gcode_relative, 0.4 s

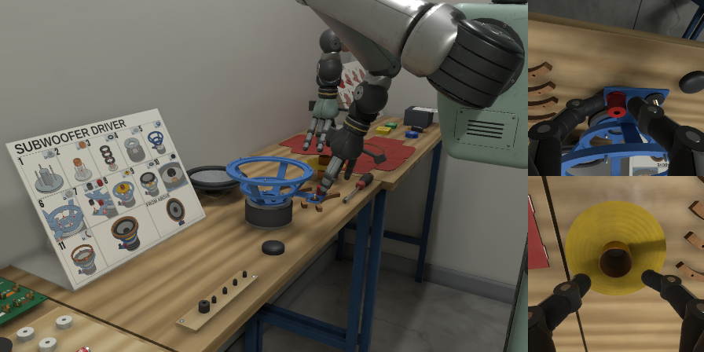R 530 -384 965, -1 0 -100, 0 100 0, 48, tips 0 -34 145, 23 103 129, 0 32 147, -23 99 132. L 385 -31 966, 33 11 -94, -10 99 8, 21, tips 0 20 145, 23 -102 129, 0 -18 147, -23 -102 129. Base. Camera -15 1076 1380, 43 -84 -32, -88 -47 3

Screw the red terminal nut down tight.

T1 G91 G1 X0.5 Y0.4 Z-0.1 A0.0 B0.0 C0.0 S47.9
T2 G91 G1 X8.9 Y1.5 Z-0.9 A-0.3 B0.0 C15.0 S19.7
